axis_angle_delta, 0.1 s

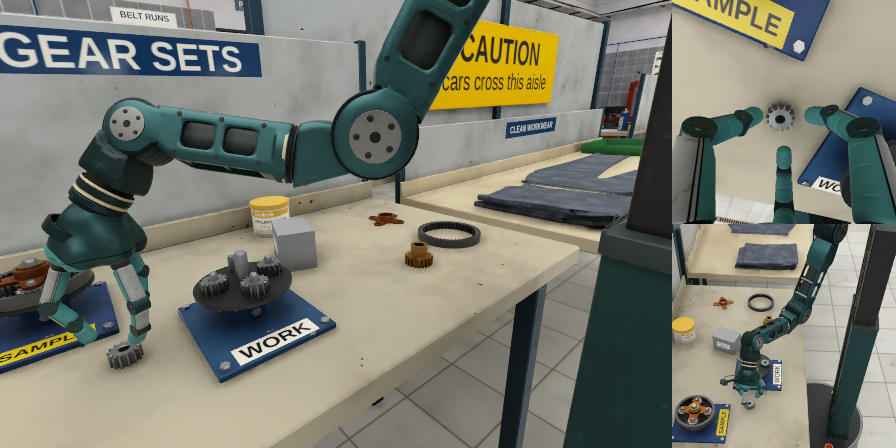R 300 436 51, 1 1 -100, 0 -100 -1, 52, tips 0 -34 152, 30 17 153, -29 17 153. Base. Camera -174 361 295, 85 -43 -31, -47 -88 -5

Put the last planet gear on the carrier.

position: -0.2 0.2 -0.9; rotation: -0.43 0.33 0.84 1.2; gripper: 5.1; thumb: 0.0 0.0 0.0; index: 0.0 0.0 0.0; middle: 0.0 0.0 0.0
base: 0.0 0.0 0.0
